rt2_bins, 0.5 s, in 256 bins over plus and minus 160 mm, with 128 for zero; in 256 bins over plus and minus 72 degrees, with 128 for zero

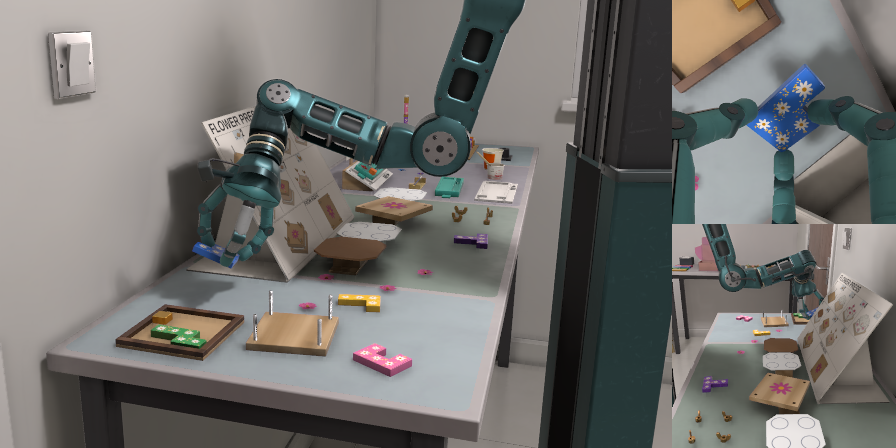R 497 20 84, 38 2 -93, 15 -99 4, 47, tips 0 -32 152, 26 15 152, -28 16 152. Base. Camera 342 1133 449, -1 -96 -28, -100 1 1

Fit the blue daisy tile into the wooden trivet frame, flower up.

0 134 145 132 105 121 179 199 128 128 128 128 128 129 128 127 129 128 128 128
